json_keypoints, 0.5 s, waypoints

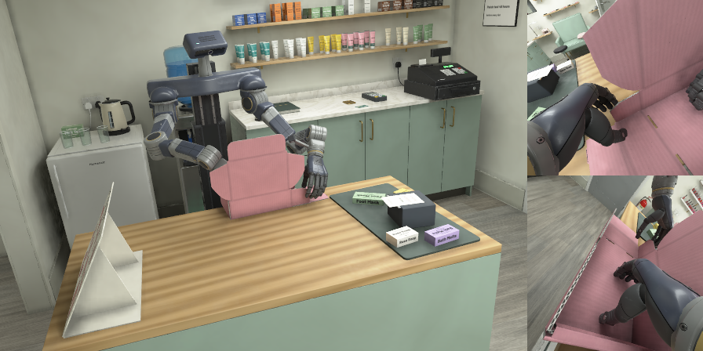R 614 16 876, 1 1 -100, 7 100 1, 83, tips 15 -3 124, 21 93 126, 4 96 125, -12 96 122, -28 97 106. L 673 234 906, 5 -37 -93, -100 5 -7, 50, tips 15 -14 124, 21 -79 125, 4 -80 125, -12 -80 121, -27 -82 109. Base. Camera 2095 -266 1555, -91 22 -35, 26 96 -8
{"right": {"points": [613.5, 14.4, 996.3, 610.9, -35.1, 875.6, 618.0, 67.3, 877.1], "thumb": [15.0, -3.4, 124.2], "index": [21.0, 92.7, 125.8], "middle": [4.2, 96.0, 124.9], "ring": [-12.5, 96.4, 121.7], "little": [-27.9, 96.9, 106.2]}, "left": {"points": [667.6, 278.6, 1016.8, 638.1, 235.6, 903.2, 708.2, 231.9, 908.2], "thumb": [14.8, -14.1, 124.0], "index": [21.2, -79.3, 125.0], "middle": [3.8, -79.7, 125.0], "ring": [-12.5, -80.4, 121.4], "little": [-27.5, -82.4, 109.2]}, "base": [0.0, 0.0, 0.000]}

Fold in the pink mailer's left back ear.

{"right": {"points": [613.6, 13.2, 983.9, 610.1, -35.5, 863.2, 617.2, 65.0, 864.5], "thumb": [15.0, -0.5, 124.8], "index": [21.0, 94.6, 125.9], "middle": [4.2, 95.9, 125.7], "ring": [-12.5, 97.2, 121.9], "little": [-27.9, 97.2, 106.3]}, "left": {"points": [669.2, 277.5, 1014.6, 639.7, 234.1, 901.1, 709.7, 230.5, 906.1], "middle": [3.8, -79.4, 124.9], "ring": [-12.4, -80.5, 121.3], "little": [-27.4, -82.0, 109.2]}, "base": [-0.3, 0.0, 0.000]}
